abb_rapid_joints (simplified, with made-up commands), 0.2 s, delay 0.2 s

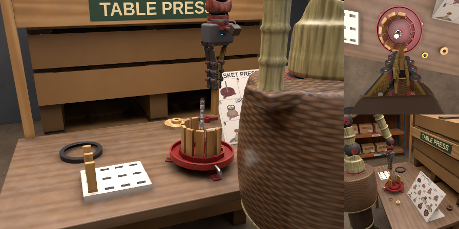R joints -12 -5 45 117 2 23 -1, 381 82 299, 0 1 -100, 20 -98 -1, 10. Torso joints 420. Base. Camera -479 544 526, 89 -33 -32, -35 -94 -2
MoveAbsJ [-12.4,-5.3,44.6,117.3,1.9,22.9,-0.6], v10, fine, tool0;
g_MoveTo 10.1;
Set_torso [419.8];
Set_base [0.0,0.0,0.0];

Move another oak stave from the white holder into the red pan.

MoveAbsJ [-5.3,4.0,47.5,109.6,0.8,18.5,5.5], v300, fine, tool0;
g_MoveTo 0.3;
Set_base [0.1,0.0,0.0];
